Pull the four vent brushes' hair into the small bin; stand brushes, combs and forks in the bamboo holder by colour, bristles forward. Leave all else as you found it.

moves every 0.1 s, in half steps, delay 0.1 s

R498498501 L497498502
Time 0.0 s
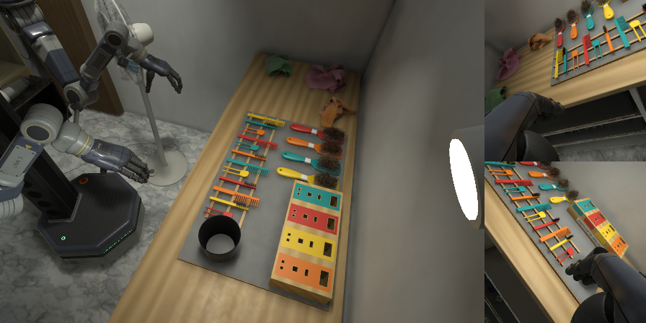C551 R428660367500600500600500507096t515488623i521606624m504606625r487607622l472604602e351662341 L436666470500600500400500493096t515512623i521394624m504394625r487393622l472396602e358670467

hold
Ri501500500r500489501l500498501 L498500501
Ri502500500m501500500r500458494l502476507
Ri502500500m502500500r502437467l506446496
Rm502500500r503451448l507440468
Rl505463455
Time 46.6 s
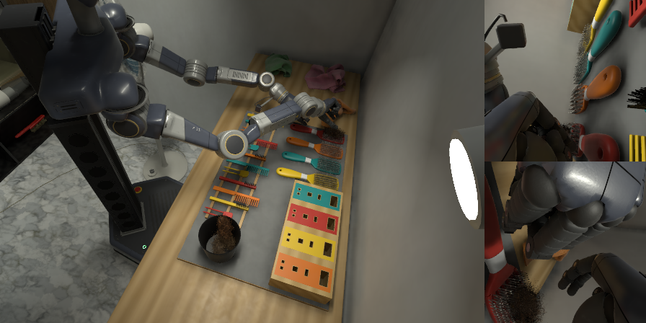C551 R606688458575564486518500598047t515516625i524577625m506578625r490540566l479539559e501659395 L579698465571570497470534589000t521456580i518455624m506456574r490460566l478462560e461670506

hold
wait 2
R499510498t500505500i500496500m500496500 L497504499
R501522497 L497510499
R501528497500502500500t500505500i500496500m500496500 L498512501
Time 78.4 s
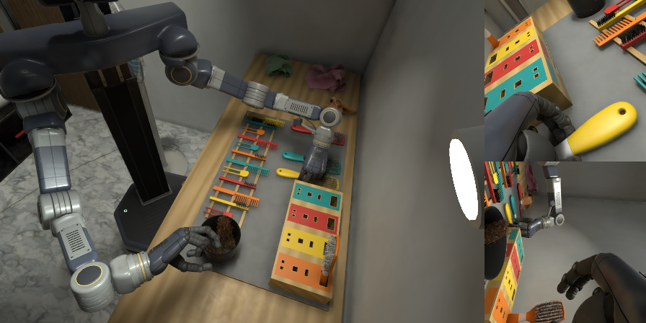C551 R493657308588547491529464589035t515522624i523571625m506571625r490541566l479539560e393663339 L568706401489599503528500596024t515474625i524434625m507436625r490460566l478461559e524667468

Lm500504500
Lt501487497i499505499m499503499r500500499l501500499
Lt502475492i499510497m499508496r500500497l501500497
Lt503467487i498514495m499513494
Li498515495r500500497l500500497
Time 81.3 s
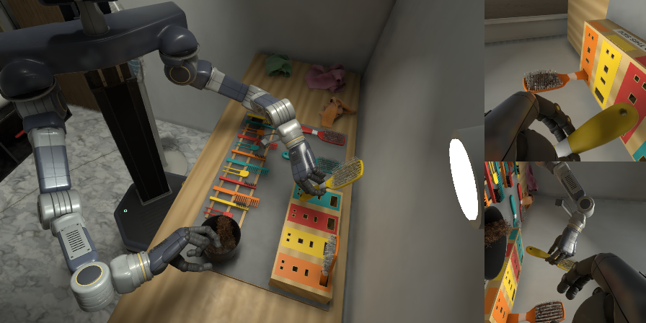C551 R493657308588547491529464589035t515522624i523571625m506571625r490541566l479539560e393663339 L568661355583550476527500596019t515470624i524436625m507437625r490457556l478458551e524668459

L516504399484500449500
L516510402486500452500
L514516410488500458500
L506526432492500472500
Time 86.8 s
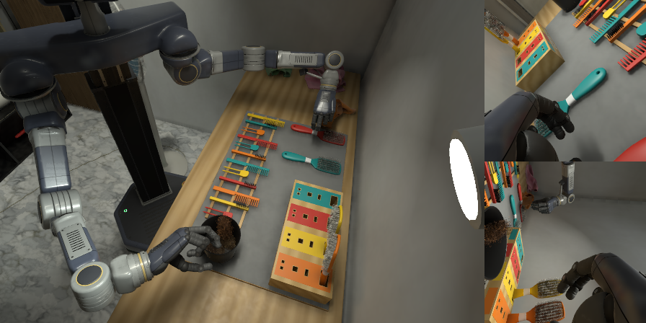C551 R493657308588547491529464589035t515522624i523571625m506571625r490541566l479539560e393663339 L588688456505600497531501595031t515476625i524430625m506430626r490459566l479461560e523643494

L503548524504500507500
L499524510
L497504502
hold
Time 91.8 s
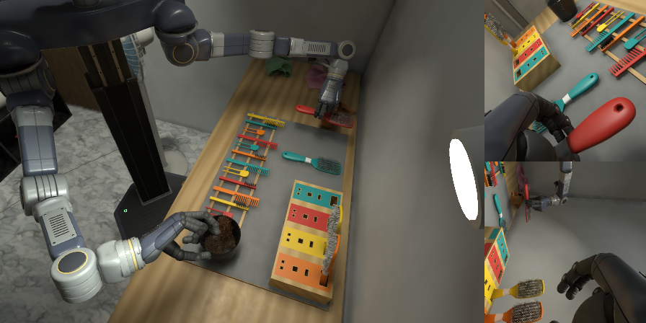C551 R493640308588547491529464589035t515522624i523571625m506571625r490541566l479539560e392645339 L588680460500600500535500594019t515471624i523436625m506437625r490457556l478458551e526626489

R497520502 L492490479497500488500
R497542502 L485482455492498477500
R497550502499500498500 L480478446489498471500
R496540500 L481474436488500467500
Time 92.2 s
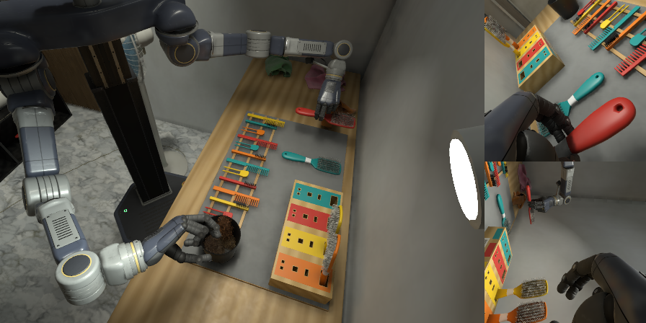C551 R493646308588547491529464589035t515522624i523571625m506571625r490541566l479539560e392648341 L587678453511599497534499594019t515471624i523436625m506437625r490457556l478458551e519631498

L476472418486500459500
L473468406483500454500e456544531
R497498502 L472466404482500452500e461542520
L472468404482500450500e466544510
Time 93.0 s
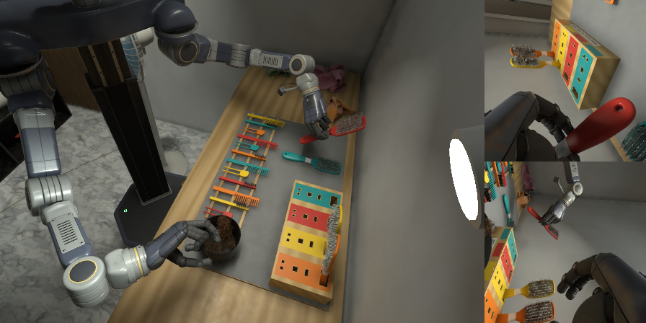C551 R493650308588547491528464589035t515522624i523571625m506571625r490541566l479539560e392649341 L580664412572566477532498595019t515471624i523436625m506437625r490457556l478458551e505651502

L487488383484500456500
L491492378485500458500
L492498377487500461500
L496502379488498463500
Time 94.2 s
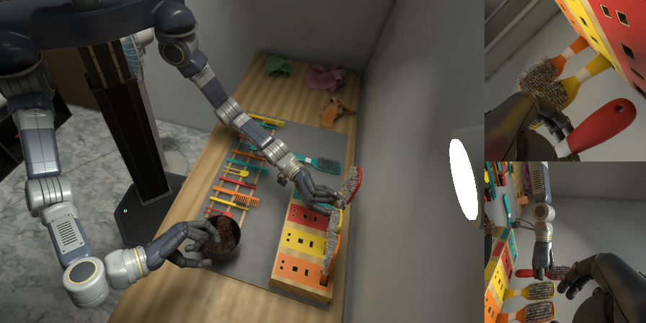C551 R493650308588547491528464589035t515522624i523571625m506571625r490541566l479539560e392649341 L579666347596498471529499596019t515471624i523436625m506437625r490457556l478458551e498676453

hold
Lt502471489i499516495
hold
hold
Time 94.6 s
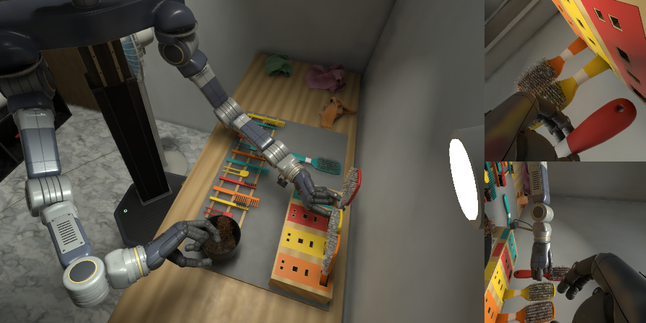C551 R493650308588547491528464589035t515522624i523571625m506571625r490541566l479539560e392649341 L579666347596498471529499596019t514471624i524437625m506437625r490457556l478458551e499676453

L500504500501502502500
L502512499502504503500
L500516500t505470489i497514495
L498518501
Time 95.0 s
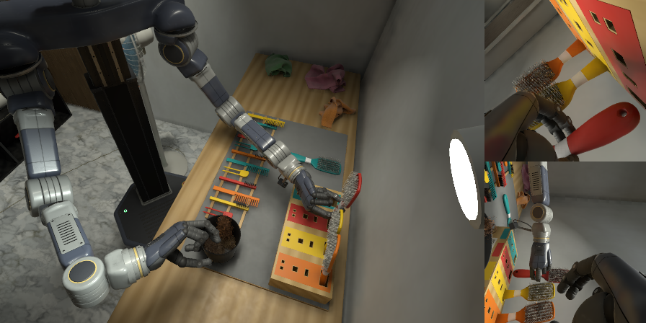C551 R493650308588547491528464589035t515522624i523571625m506571625r490541566l479539560e392649341 L579668347595500469531498595019t513471624i524437625m506437625r490457556l478458551e500675454

L497526502
L497532502
L498534501
L498534501
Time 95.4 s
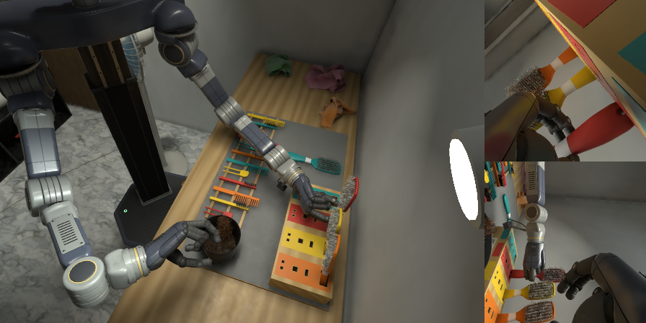C551 R493650308588547491528464589035t515522624i523571625m506571625r490541566l479539560e392649341 L579675347595500469531499595019t514471624i524437625m506437625r490457556l478458551e498677453

L498534501
L497532502
L497520502
hold
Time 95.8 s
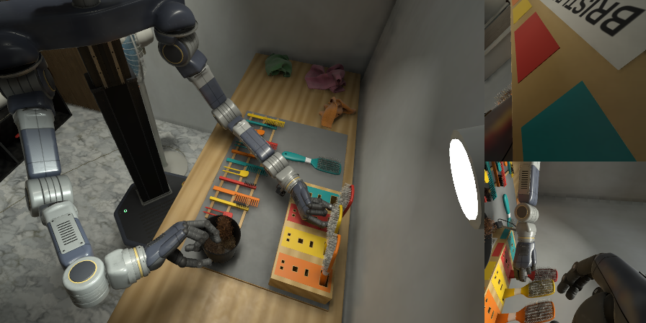C551 R493650308588547491528464589035t515522624i523571625m506571625r490541566l479539560e392649341 L579682347595500469531499595019t514471624i524437625m506437625r490457556l478458551e496678452

hold
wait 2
L498500501t503477492i499512496m500511495
L497500502t501492498i500504499m500504499
L487496506t500501500i500499500m500499500
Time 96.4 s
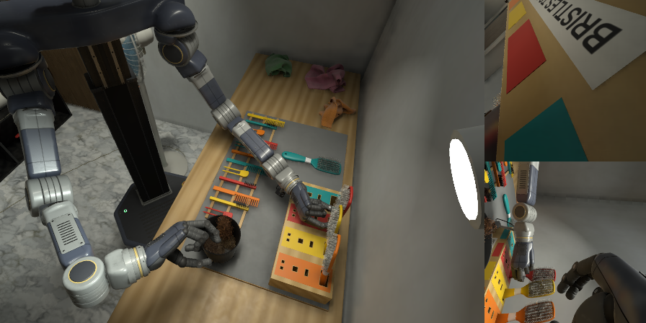C551 R493650308588547491528464589035t515522624i523571625m506571625r490541566l479539560e392649341 L579683347595500469531499595019t514471624i524437625m506437625r490457556l478458551e496678452

L478488510501500502500t500502500i499498500m499498500
L467480523504500507500t500502500i499497500m500497500
L464474540504500514500t500503500i500496500m500496500
L478474562508500528500t500504500i500496500m500496500r500500503l500501504
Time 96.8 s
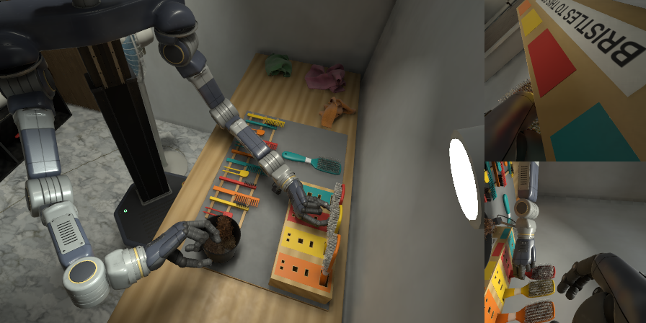C551 R493650308588547491528464589035t515522624i523571625m506571625r490541566l479539560e392649341 L574680350595504469531498595025t514474624i523434626m506434625r490457556l478458551e494679459

L492482576512500542500t500502500m500497500r500501504l500501503e555458583
L498488587517500549500r500502507l501502506e560444583
L498490587518500550500r500501504l500501503
L499490584515500550500r500499503l500500503
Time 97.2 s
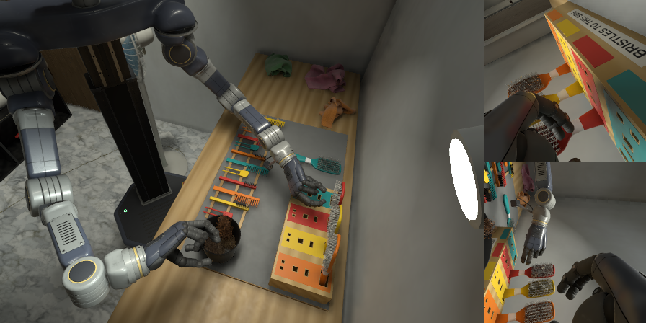C551 R493650308588547491528464589035t515522624i523571625m506571625r490541566l479539560e392649341 L572678367589536471532499595031t514476624i523430625m506431625r490459562l478460556e505668477

L501490583515500550500m500499500r500500502l500500502
L504492581518500550500r500500502
L508498576518500550500t501500500
L510504572515500550500r500501501l501500501
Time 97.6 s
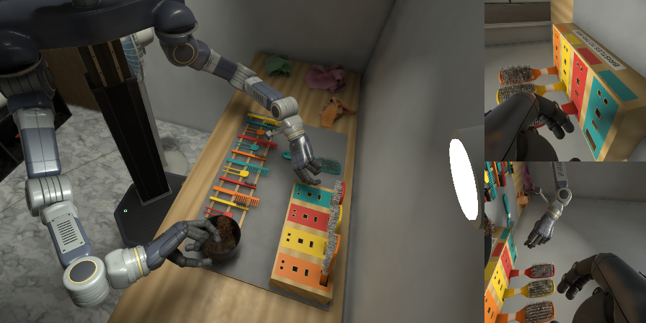C551 R493650308588547491528464589035t515522624i523571625m506571625r490541566l479539560e392649341 L571678385569569477532499595031t514476624i523430625m506430625r490459564l478461558e513655488

L511508566515500550500r500501501
L512512563517500549500r500501501
L512516563516500547500r500500501
L515518564516500547500
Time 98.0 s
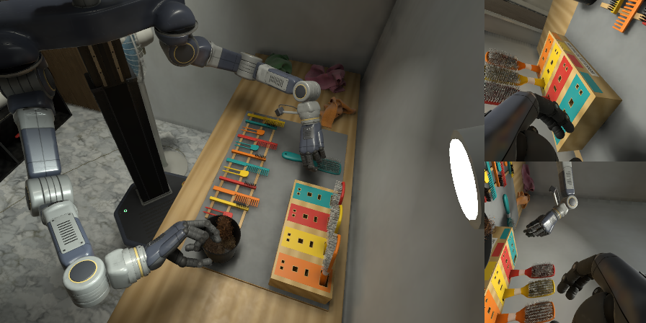C551 R493650308588547491528464589035t515522624i523571625m506571625r490541566l479539560e392649341 L573682400538592487533500594032t515476624i523430625m506430625r490460565l479461559e518647489

L514518562517500549500
L514518562517500549500
L513524561516500544500
L507542545512498533500e523480462
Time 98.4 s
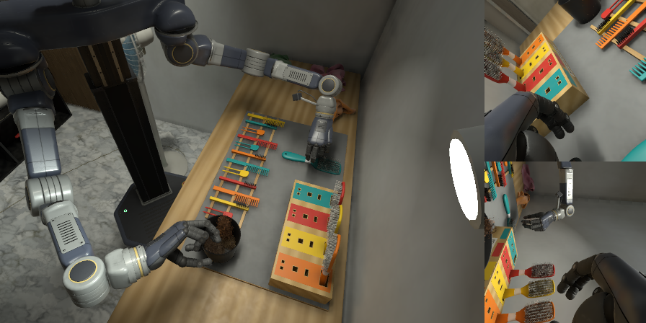C551 R493650308588547491528464589035t515522624i523571625m506571625r490541566l479539560e392649341 L575687415502600499533501594032t515476624i523430625m506430625r490460566l479461559e525640481

L501558528507498519500
L500540514505500508500
hold
L498498501
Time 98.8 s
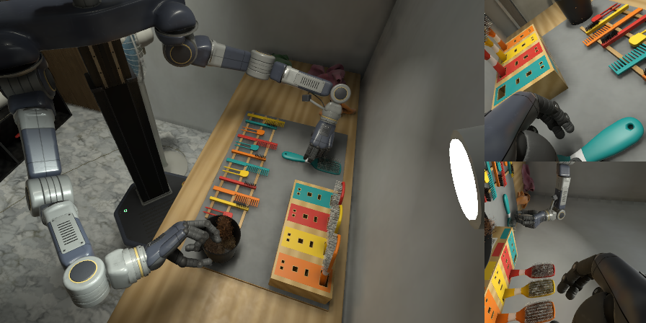C551 R493650308588547491528464589035t515522624i523571625m506571625r490541566l479539560e392649341 L576696420488599503533501595032t515476624i523430625m506430625r490460566l479461559e526640477

hold
L497500502t500503500i500496500m500497500
L498516504499496498500
L497530507501494497500
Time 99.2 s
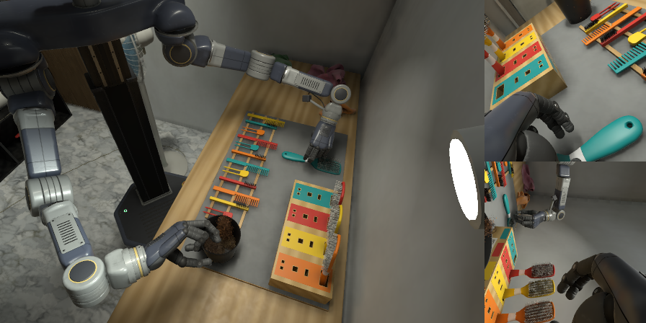C551 R493650308588547491528464589035t515522624i523571625m506571625r490541566l479539560e392649341 L576698420488599503531501595036t515478624i523427626m506428625r490460566l479461559e526641477

L496534505502496499500
L495530503
L496526500500498500500
L497522499
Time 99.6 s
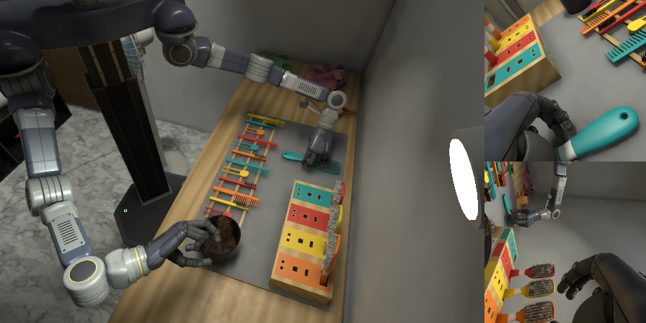C551 R493650308588547491528464589035t515522624i523571625m506571625r490541566l479539560e392649341 L575705421488599504529500596038t515479624i523426626m506427625r490460566l479461559e525644476

L498512501
hold
Lm500499501
hold
L498502504502500499500t500495500i500505500m500502501
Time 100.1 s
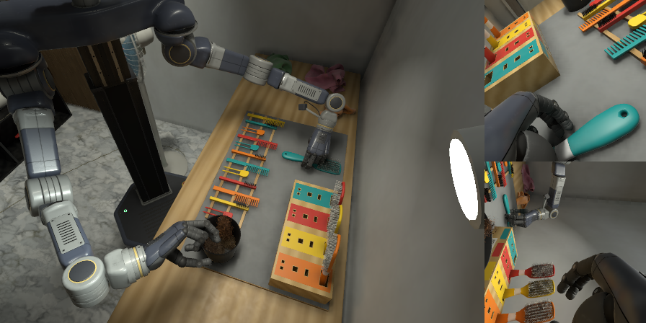C551 R493650308588547491528464589035t515522624i523571625m506571625r490541566l479539560e392649341 L575706421488599503529500596038t515479624i523426626m506428624r490460566l479461559e524645476

Lm500503501
Lt500495500i500506500m500504501
Lt500496500i500506500m500504500
L498504504t500496500i500506500m500505500
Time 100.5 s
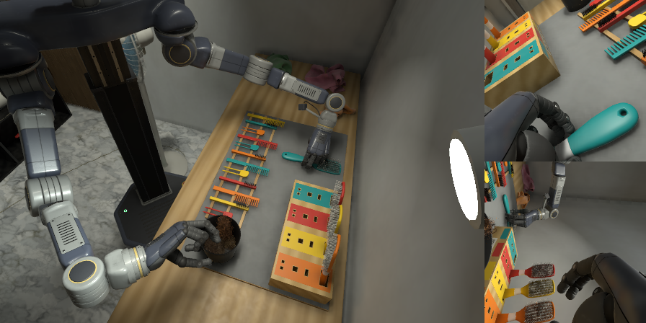C551 R493650308588547491528464589035t515522624i523571625m506571625r490541566l479539560e392649341 L575706421489599503529500596027t515474624i524433626m507430625r490460566l479461559e524645476

Lt500496500i500506500m500505500
Lt500501500i500500499
Li500500499m500504500
Lm500504500
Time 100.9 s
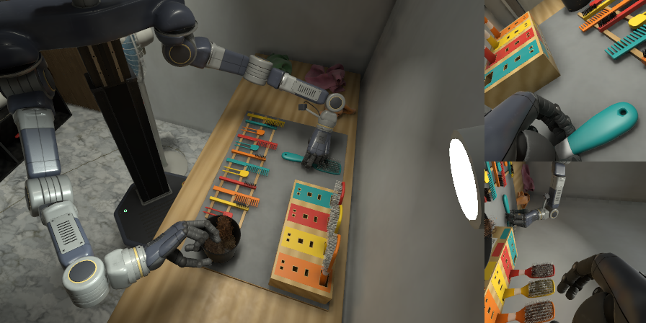C551 R493650308588547491528464589035t515522624i523571625m506571625r490541566l479539560e392649341 L575706421489599503529500596025t515474625i524434625m507434625r490460566l479461559e524645476

hold
Lm500504501
hold
Lm500504501
Lt501488497i499505499m499504498r500500499
Lt502476493i499510497m499508496r500500497l500500497
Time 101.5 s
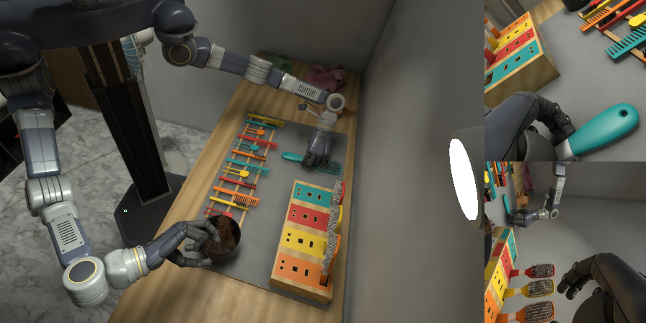C551 R493650308588547491528464589035t515522624i523571625m506571625r490541566l479539560e392649341 L575706421489599503529500596024t515475625i524435625m507437625r490460566l479461559e524645476

Lt503468488i498514496m499513494
L498500504i498514495m499513494r500500497
L498484504i498515495m499514494r500500497l501499498
L498468504l501499498
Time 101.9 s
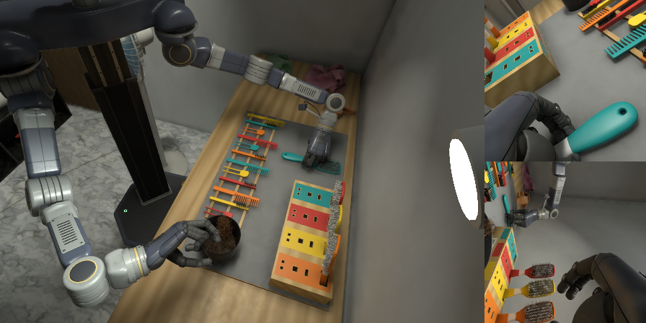C551 R493650308588547491528464589035t515522624i523571625m506571625r490541566l479539560e392649341 L575706421489599504529500596019t515471624i523436625m506437624r490460562l479460556e524644477

L498456501t502478493i499511497m500511496r500500497l501499498
L497458499t502480494m500510496l500500498
L496474500t502477492i498512496m499512495r500499497l500500498e505486504
Lt502473490i498513495m499513494l500500498
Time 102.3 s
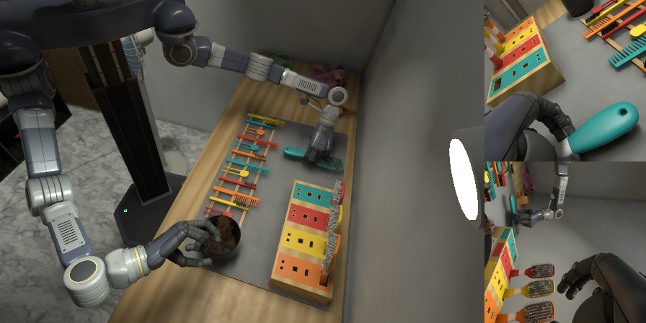C551 R493650308588547491528464589035t515522624i523571625m506571625r490541566l479539560e392649341 L576698421489599504529500596020t515471624i524436625m507437625r490460559l479460553e525642479

Lt503470488i498514495m499514493r500499498l500499498
Li498514495
L497492499498500497500r499499499
L494468502494500480500
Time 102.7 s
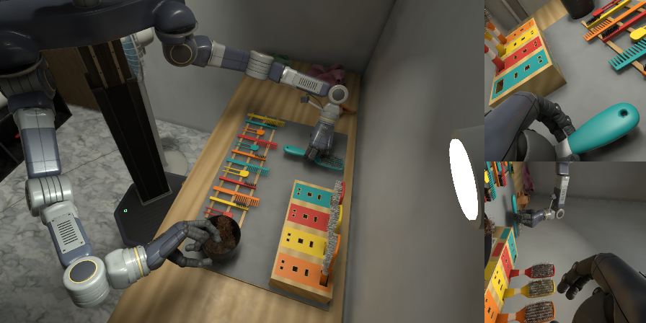C551 R493650308588547491528464589035t515522624i523571625m506571625r490541566l479539560e392649341 L576698421489599504529500596019t515471624i524437625m507437625r490459557l478459551e525641479

L491444501487500461500
L490432488484500453500
L490432469485502450500e468510547
L489434450485502450500e476508532
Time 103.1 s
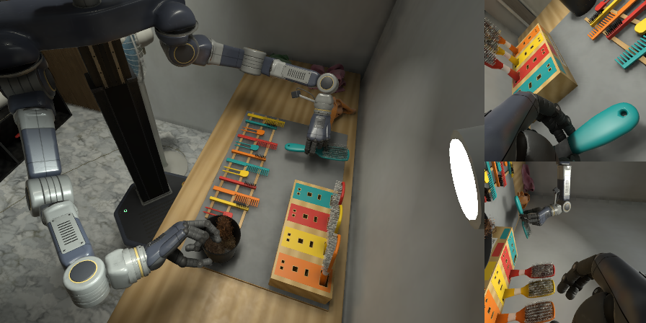C551 R493650308588547491528464589035t515522624i523571625m506571625r490541566l479539560e392649341 L576686419518598495529500596019t515471624i524437625m507437625r490458557l478459551e517645493

L491438442483500451500
L490440440483502451500
L491440442483502451500
L496446441483500451500
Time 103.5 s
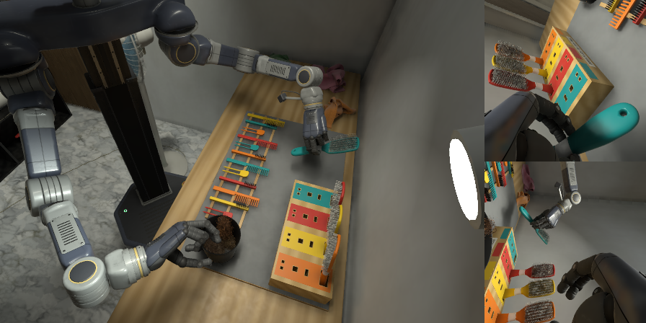C551 R493650308588547491528464589035t515522624i523571625m506571625r490541566l479539560e392649341 L575672405553583483530500595019t515471624i524437625m507437625r490458557l478459551e512648496

L501456438483500451500
L507470434483502451500e495528477
L514480432485502450500e493534471
L521490432485500450500e490542459
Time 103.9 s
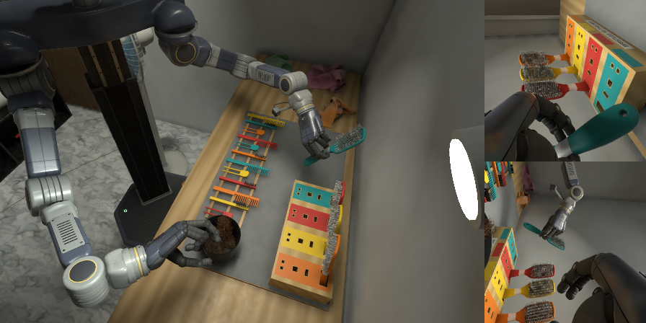C551 R493650308588547491528464589035t515522624i523571625m506571625r490541566l479539560e392649341 L578662391579556474530500595019t515471624i524437625m507437625r490458557l478459551e511655491

L524500430483500451500
L523508428483502451500
L520514430485502455500
L511524443491500470500
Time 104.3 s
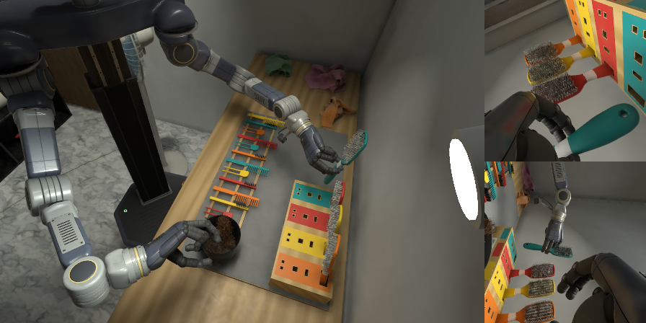C551 R493650308588547491528464589035t515522624i523571625m506571625r490541566l479539560e392649341 L584661374593520469531501595019t515471624i524437625m507437625r490458557l478459551e508664480

L500530460496500486500
L497522481498500494500t504473490i498513496m499513494r500499499
L498506497t503480493i498510497m499510495
Lm499510496
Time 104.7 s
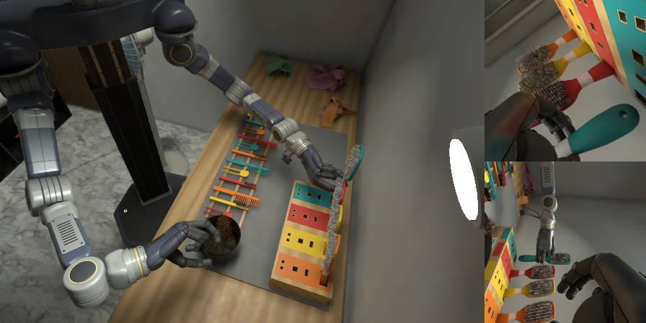C551 R493650308588547491528464589035t515522624i523571625m506571625r490541566l479539560e392649341 L585666367595509469531500595019t515471624i524436625m507438625r490458556l478459551e506668474

L498498501
hold
L498504501502498503500
L499510503504498507500
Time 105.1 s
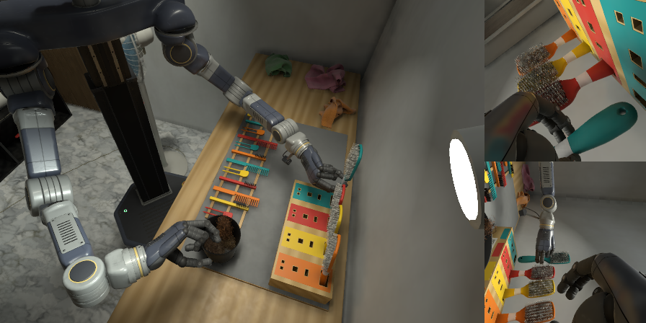C551 R493650308588547491528464589035t515522624i523571625m506571625r490541566l479539560e392649341 L585666367595509469531500595020t516471624i523436625m506438625r490457556l478458551e506668473

L497514502503498505500
L497516502
L498524501
L498532501
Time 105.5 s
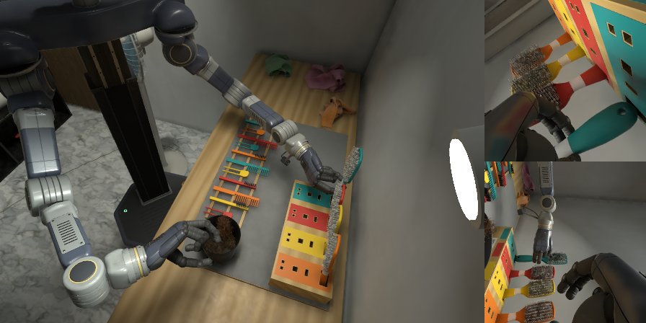C551 R493650308588547491528464589035t515522624i523571625m506571625r490541566l479539560e392649341 L585670367595513470530499595020t516471624i523436625m506438625r490457556l478458551e505669473

L498536501
L497536502
L497534502
L498532501
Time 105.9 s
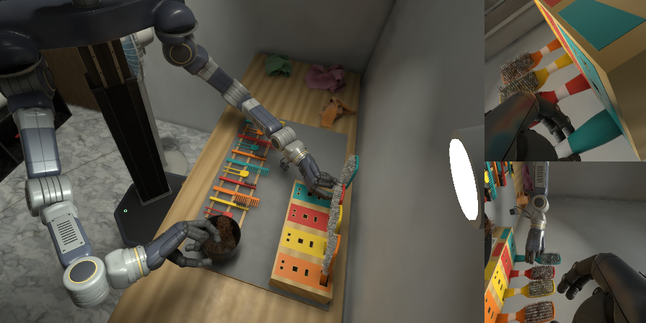C551 R493650308588547491528464589035t515522624i523571625m506571625r490541566l479539560e392649341 L585678367595513470530500595020t516471624i523436625m506438625r490457556l478458551e504670473

L498520501t501480494
hold
hold
hold
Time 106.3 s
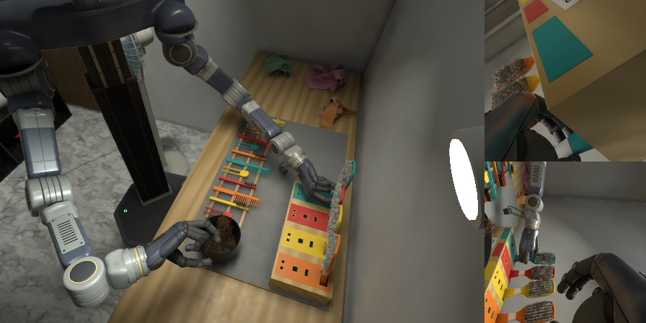C551 R493650308588547491528464589035t515522624i523571625m506571625r490541566l479539560e392649341 L586682367595513470530500595020t515472624i523436625m506438625r490457556l478458551e504670473

L498498501t500488497i500506499m500505498
L497500502t500499500i500501500m500501500
L490498504t500501500i500499500m500499500
L483492506t500502500i499497500m500497500
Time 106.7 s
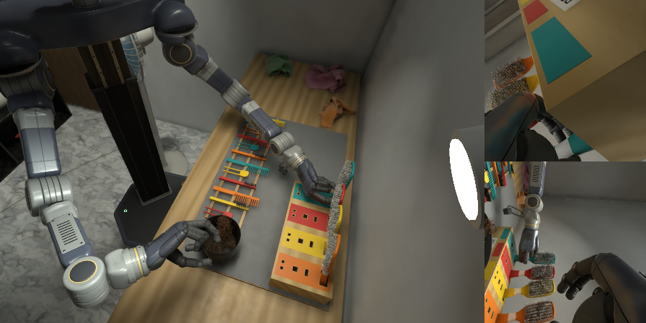C551 R493650308588547491528464589035t515522624i523571625m506571625r490541566l479539560e392649341 L585683367595513470530499595023t515474625i523435625m506437625r490457556l478458551e504670473

L470484509t500503500i500496500m500496500
L459476517
L447462532m500496500r500500503l500501502
L436450548i500499500r500501504l500502505
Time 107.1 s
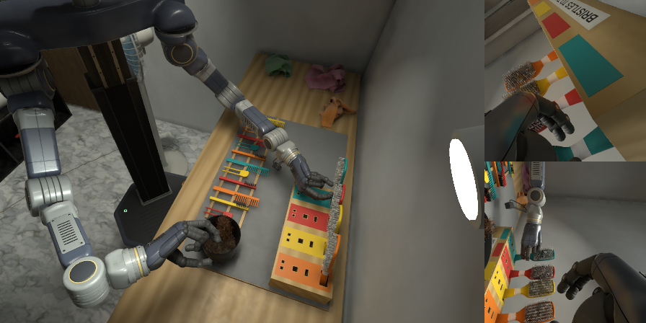C551 R493650308588547491528464589035t515522624i523571625m506571625r490541566l479539560e392649341 L576677371595513470530500595029t515476625i523432625m506433625r490457557l478459552e495675477

L432442557i500499500r500502507l500501504e438520537
L436442555e442516532
L458464534r500499503l501500502e466508517
L486488511r500500502e490502504
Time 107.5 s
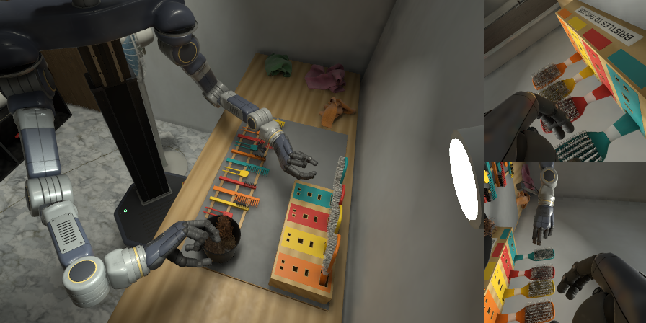C551 R493650308588547491528464589035t515522624i523571625m506571625r490541566l479539560e392649341 L564667382595512470530500595031t515476625i523431625m506431625r490459563l478460556e484678484

Lr500500502l500500502e501500497
Ll500500502
Lr500501501 B500500501
R497498502 Lr500501501 B501496510
